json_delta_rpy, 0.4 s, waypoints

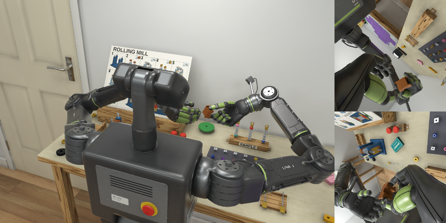R 386 -99 274, -63 76 17, 20 37 -91, 14, tips 16 27 124, 16 68 125, 6 45 63, -10 43 56, -22 42 51. L 342 -46 289, 63 -76 -17, 75 54 39, 40, tips 15 -19 124, 21 -74 125, 4 -75 125, -12 -75 122, -28 -77 109. Base. Camera -545 -265 821, 81 29 -51, 35 -94 2

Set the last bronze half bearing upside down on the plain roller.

{"right": {"position": {"x": -0.4, "y": 0.9, "z": 0.3}, "rotation": {"roll": 0.0, "pitch": -0.1, "yaw": 0.0}, "grip": 0.00, "thumb": {"thumb_x": 2.2, "thumb_y": 16.9, "thumb_z": -5.0}, "index": {"index_x": 2.0, "index_y": -18.1, "index_z": -5.1}, "middle": {"middle_x": 0.0, "middle_y": 0.0, "middle_z": -0.1}, "ring": {"ring_x": -0.1, "ring_y": 0.2, "ring_z": -0.1}, "little": {"little_x": 0.5, "little_y": -0.4, "little_z": 0.3}}, "left": {"position": {"x": 15.9, "y": -22.2, "z": -6.0}, "rotation": {"roll": 0.3, "pitch": -0.3, "yaw": 0.0}, "grip": 0.41, "thumb": {"thumb_x": 0.1, "thumb_y": 0.2, "thumb_z": 0.0}, "index": {"index_x": 0.0, "index_y": -0.1, "index_z": 0.0}, "middle": {"middle_x": 0.0, "middle_y": 0.3, "middle_z": -0.7}, "ring": {"ring_x": 0.0, "ring_y": -0.1, "ring_z": 0.0}, "little": {"little_x": 0.1, "little_y": -0.2, "little_z": 0.0}}, "base": {"forward": 0.0, "left": 0.1, "turn_left": 0.0}}
